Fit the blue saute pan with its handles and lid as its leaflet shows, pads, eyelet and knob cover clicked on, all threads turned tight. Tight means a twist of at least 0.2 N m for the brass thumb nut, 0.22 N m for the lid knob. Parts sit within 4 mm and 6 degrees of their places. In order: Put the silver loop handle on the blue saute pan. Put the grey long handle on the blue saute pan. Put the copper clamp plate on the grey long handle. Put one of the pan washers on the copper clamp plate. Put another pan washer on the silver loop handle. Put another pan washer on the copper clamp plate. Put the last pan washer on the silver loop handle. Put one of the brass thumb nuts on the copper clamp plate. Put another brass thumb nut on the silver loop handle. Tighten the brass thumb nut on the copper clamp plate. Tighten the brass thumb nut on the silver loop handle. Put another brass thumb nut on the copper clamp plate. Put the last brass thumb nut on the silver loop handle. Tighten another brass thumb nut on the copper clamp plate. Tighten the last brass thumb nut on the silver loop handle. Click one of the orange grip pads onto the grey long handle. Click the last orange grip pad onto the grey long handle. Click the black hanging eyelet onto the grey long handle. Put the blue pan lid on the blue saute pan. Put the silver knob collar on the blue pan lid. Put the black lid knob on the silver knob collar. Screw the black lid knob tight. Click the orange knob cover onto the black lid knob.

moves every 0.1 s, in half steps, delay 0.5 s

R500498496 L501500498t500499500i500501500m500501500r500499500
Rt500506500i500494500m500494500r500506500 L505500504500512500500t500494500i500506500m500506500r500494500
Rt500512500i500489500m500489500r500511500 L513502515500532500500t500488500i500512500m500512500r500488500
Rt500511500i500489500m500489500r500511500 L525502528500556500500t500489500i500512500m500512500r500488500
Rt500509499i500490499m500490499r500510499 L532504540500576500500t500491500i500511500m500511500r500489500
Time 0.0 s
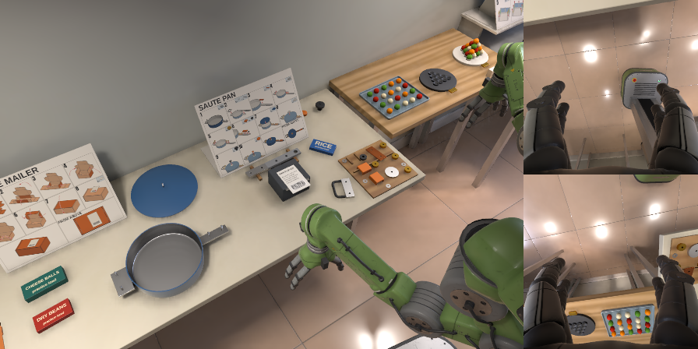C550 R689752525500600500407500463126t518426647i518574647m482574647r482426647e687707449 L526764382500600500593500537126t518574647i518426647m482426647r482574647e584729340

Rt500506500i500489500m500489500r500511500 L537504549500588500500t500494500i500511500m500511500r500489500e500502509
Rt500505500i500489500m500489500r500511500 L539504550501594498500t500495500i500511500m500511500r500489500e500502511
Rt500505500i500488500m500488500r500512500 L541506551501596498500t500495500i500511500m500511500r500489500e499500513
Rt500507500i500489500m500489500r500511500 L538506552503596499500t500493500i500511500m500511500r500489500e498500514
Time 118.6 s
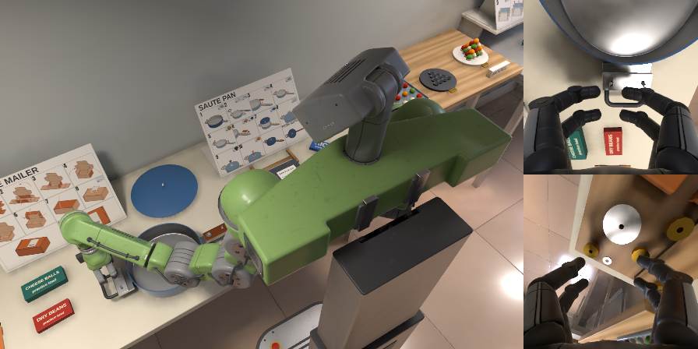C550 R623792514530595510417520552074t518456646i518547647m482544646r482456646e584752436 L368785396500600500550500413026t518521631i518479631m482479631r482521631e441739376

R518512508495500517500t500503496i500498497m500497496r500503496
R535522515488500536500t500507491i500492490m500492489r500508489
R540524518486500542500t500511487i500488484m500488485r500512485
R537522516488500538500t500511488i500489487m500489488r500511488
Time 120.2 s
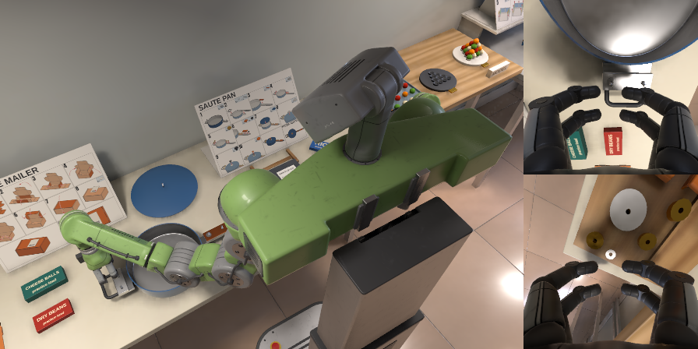C550 R630794518500600500414500551029t518477631i518522631m482522631r482478631e596744450 L368785396500600500550500413026t518521631i518479631m482479631r482521631e441739376

Rr500497501
hold
R501502498
R501514498
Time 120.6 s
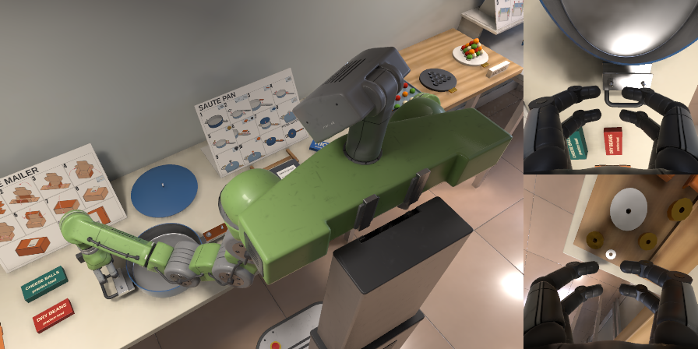C550 R630794518500600500414500551024t518479630i518519629m482518629r482482630e596744449 L369785396500600500550500413026t518521631i518479631m482479631r482521631e441739376

R503528499
R501536498
R501536498
R501532498502500501500
R501528498
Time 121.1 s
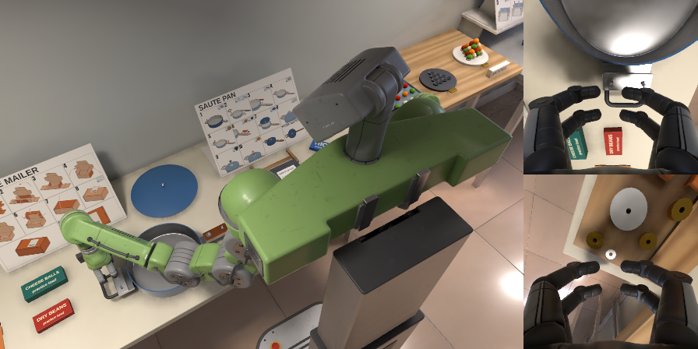C550 R630794518500600500414500551026t518479630i518521631m482521631r482479631e596744449 L369785396500600500550500413026t518521631i518479631m482479631r482521631e441739376

R501518498
R501506498500500500500
hold
Rt500504501i500498501m500497500r500503500
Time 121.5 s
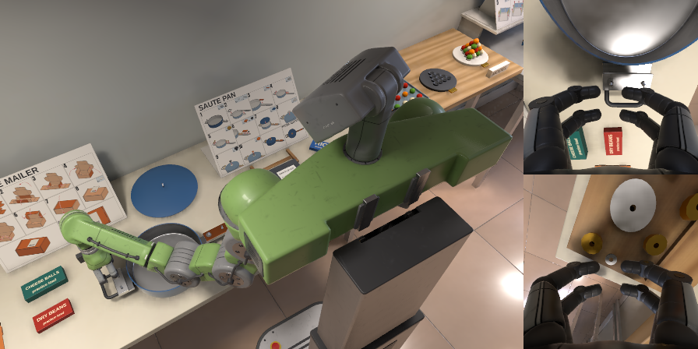C550 R630801518500600500414500551026t518479630i518521631m482521631r482479631e596746449 L369785396500600500550500413026t518521631i518479631m482479631r482521631e441739376

Rt500506501i500496501m500495500r500505500
Rm500495500
Ri500496501m500495500r500505500
Rt500502500i500495500m500495500r500505500
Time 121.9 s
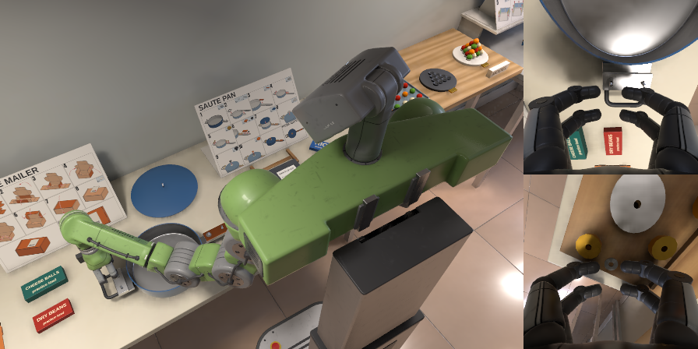C550 R630804518500600500414500551025t518479630i518520630m482521631r482479631e596746449 L368785396500600500550500413026t518521631i518479631m482479631r482521631e441739376

Rm500495500r500505500
Rt500503500i500495500m500495500r500505500
Rt500498501i500500501m500495500r500505500
Rm500495500r500505500
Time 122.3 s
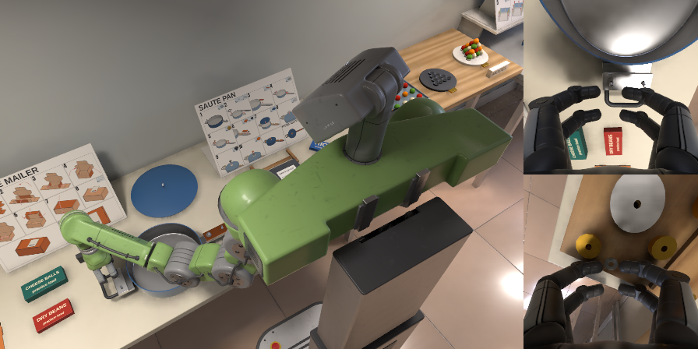C550 R630804518500600500414500551017t518484630i518518630m482517631r482483631e596746449 L368785396500600500550500413026t518521631i518479631m482479631r482521631e441739376

Rm500495500r500505500
Rt500501500i500499500m500499499r500501499
Rt500503500i500496499m500497498r500503498
R501502498t500504499i500495498m500496497r500504497
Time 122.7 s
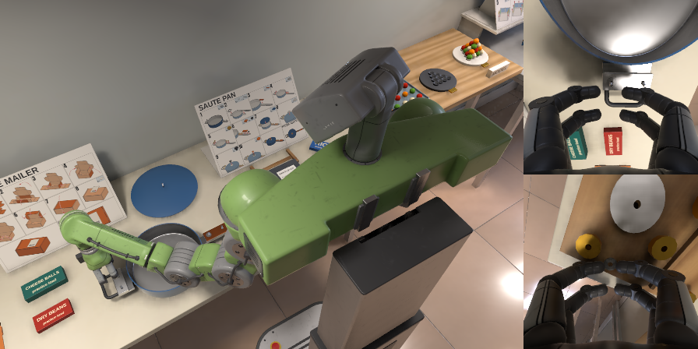C550 R630804518500600500414500551012t518486630i518514630m482511631r482488631e596746449 L368785396500600500550500413026t518521631i518479631m482479631r482521631e441739376

R501496498i500494498m500495497
R501486498t500504499r500504498
R501474498
R501468498
R501466498
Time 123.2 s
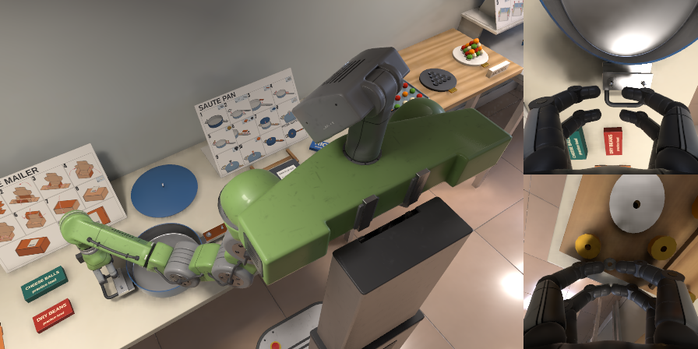C550 R630804518500600500414500551012t518485630i518514630m482507630r482493630e596746449 L368785396500600500550500413026t518521631i518479631m482479631r482521631e441739376

R501468498
R501480498
hold
hold
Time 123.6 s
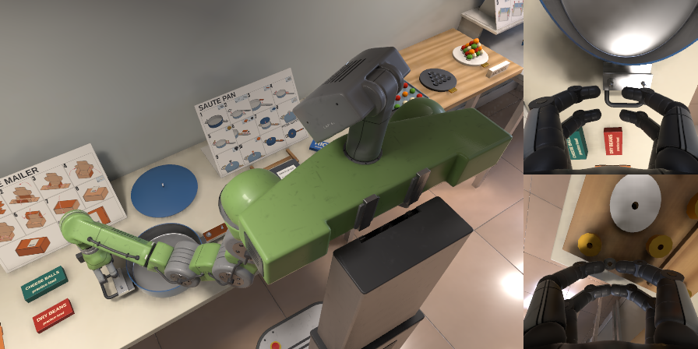C550 R630802518500600500414500551012t518486631i518514631m482506630r482494630e596746449 L369785396500600500550500413026t518521631i518479631m482479631r482521631e441739376

hold
L516490509500522500500
R501498498 L533480519500546500500
L558482536500570500500
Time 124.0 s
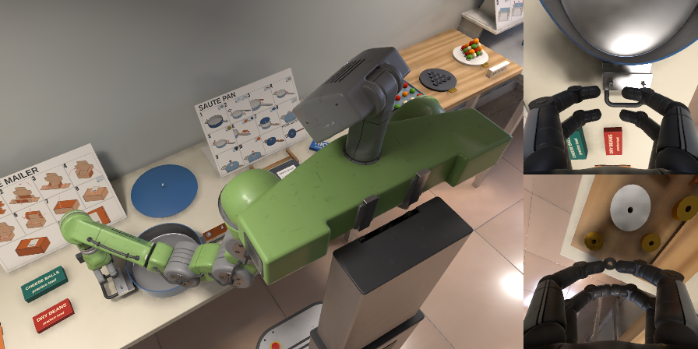C550 R630796518500600500414500551012t518486631i518514631m482506630r482494630e596745449 L368785396500600500550500413026t518521631i518479631m482479631r482521631e441739376

L579486550500588500500
L591492557500596500500
L595496561501598498500
L596500564499600497500
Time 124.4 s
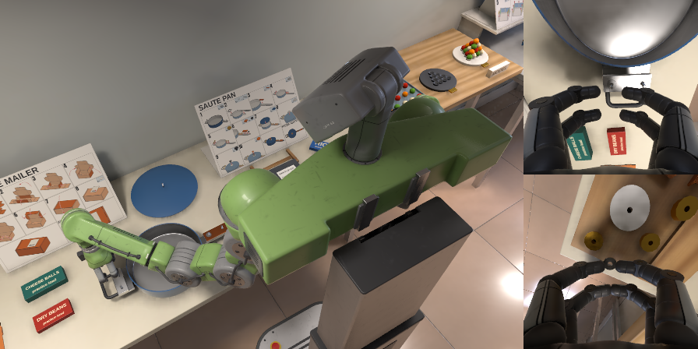C550 R630796518500600500414500551012t518486631i518514631m482506630r482494630e596745449 L370784397500600500540500408026t518521631i518479631m482479631r482521631e442739376

L596500564499600497500
L598500565501600498500
L599500563501598498500
L599500563501598498500
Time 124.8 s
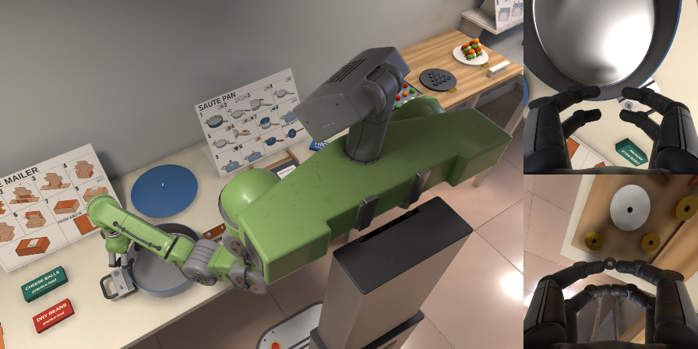C550 R630796518500600500414500551012t518486631i518514631m482506630r482494630e596745449 L387781408499600500479500402026t518521631i518479631m482479631r482521631e453741378

L598500565501600498500
L596500564501600498500
L597500562501598498500
L597500562501598498500
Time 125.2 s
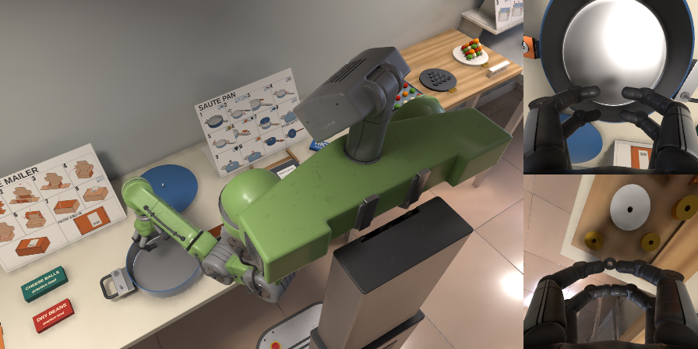C550 R630796518500600500414500551012t518486631i518514631m482506630r482494630e596745449 L407781422499600500419499441026t518521631i518479631m482479631r482521631e466741379

L597502562501598498500
L597500562501600498500
Rt500505497 L598500560501600498500
L601500558501598498500
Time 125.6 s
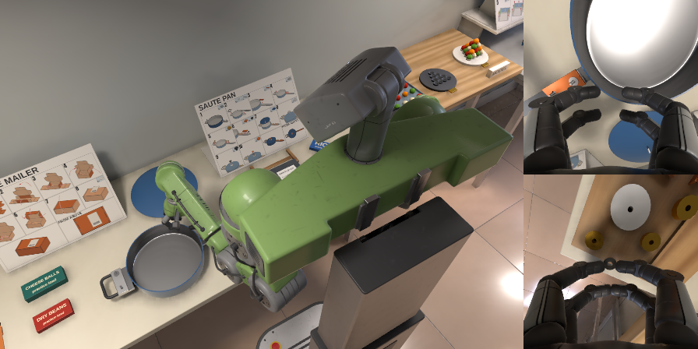C550 R630796518500600500414500551012t518486631i518514631m482506630r482494630e596745449 L428781435499600500400499509026t518521631i518479631m482479631r482521631e475740379

Re500502500 L600500555501598498500e519480521
L602498551501598498500
L604498548503598499500
L606498547503598499500
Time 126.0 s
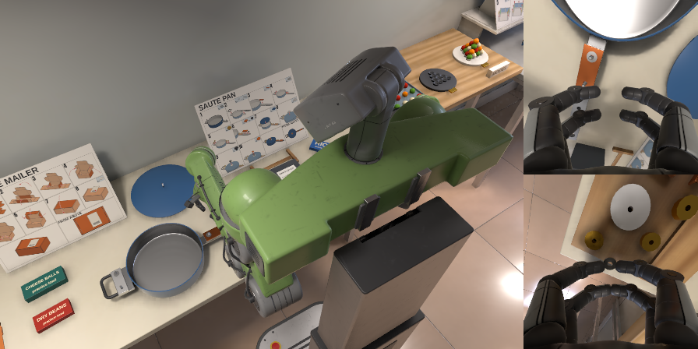C550 R630796518500600500414500551012t518486631i518514631m482506630r482494630e596745449 L449781449500600500432500573026t518521631i518479631m482479631r482521631e480738381

L608500543501598498500
L607498540501598498500
L610498537502600496500
L610498537502600496500
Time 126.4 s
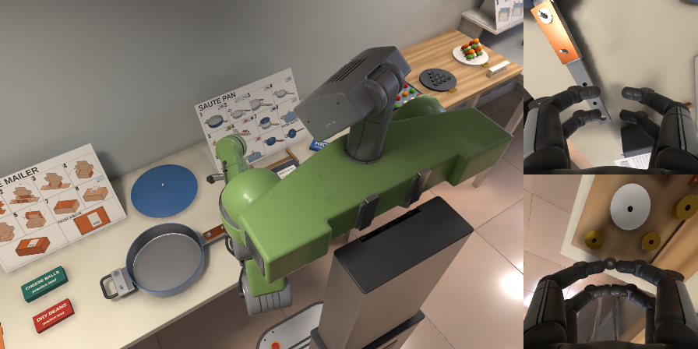C550 R630796518500600500414500551012t518486631i518514631m482506630r482494630e596745449 L470781460499600499497501600026t518521631i518479631m482479631r482521631e484734386

L611498536501598498500
L611498536503598499500
L609498535503598497500
L607500536502598496500
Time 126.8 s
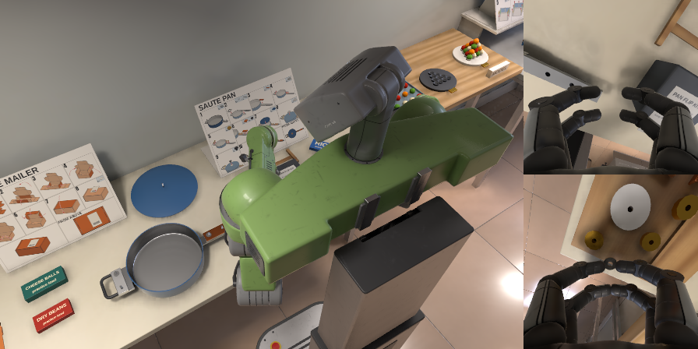C550 R630796518500600500414500551012t518486631i518514631m482506630r482494630e596745449 L493781469499600499564501577026t518521631i518479631m482479631r482521631e490730392

L605502535501598498500
L599506533501596498500
L589512530503592497500
L563518521503574497500
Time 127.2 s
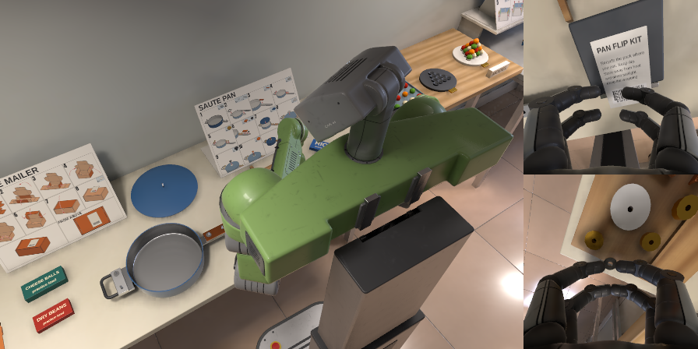C550 R630796518500600500414500551012t518486631i518514631m482506630r482494630e596745449 L517781477499600499599501516026t518521631i518479631m482479631r482521631e498726401

L536522512502554496500
L514514504501530498500
L502504501
hold
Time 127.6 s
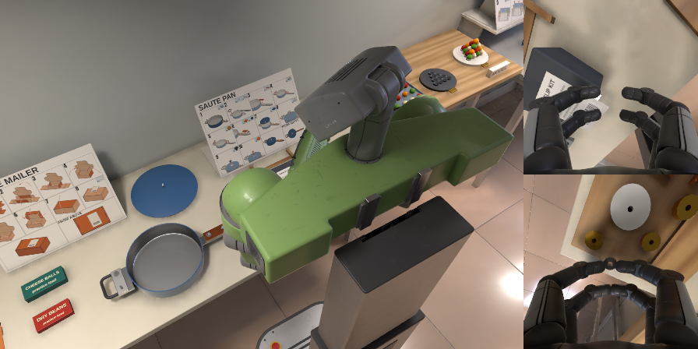C550 R630796518500600500414500551012t518486631i518514631m482506630r482494630e596745449 L538782484499600499585500448026t518521631i518479631m482479631r482521631e508720412

L499498497
hold
hold
hold
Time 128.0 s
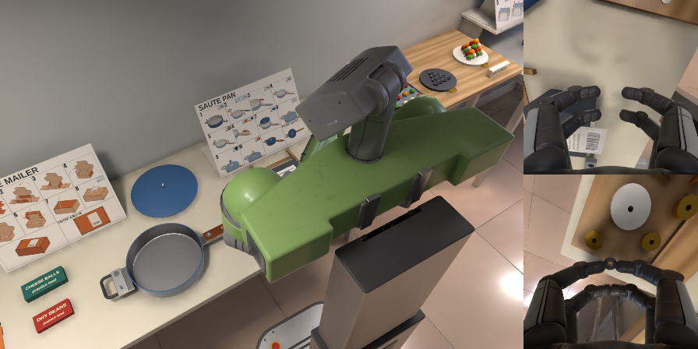C550 R630796518500600500414500551012t518486631i518514631m482506630r482494630e596745449 L546786487499600499563500422026t518521631i518479631m482479631r482521631e514718417

L497498497
hold
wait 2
B499497500
B495489500
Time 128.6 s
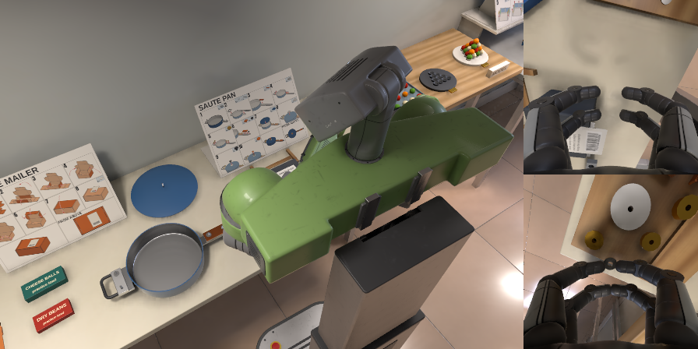C550 R630796518500600500414500551012t518486631i518514631m482506630r482494630e596745449 L546786487500600500563500422026t518521631i518479631m482479631r482521631e514718417

B490477500
B486466500
B483458500
B481454500
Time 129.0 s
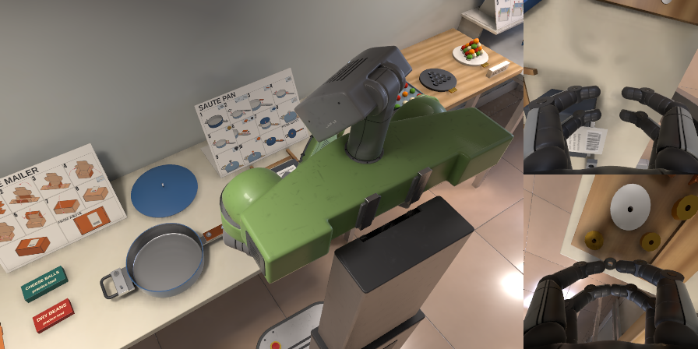C550 R630796518500600500414500551012t518486631i518514631m482506630r482494630e596745449 L545786487500600500563500422026t518521631i518479631m482479631r482521631e514718416

B481453500
B482457500
L491498496501500498500 B485464500
B490474500
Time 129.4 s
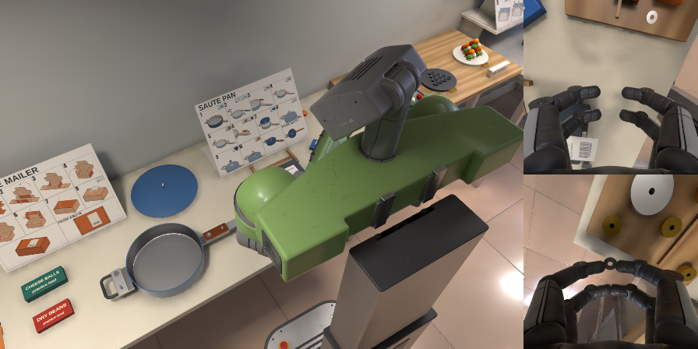C550 R641796519500600500414500551012t518486631i518514631m482506630r482494630e605745450 L556786488500600500563500422026t518521631i518479631m482479631r482521631e523718417

B495486500
hold
hold
hold
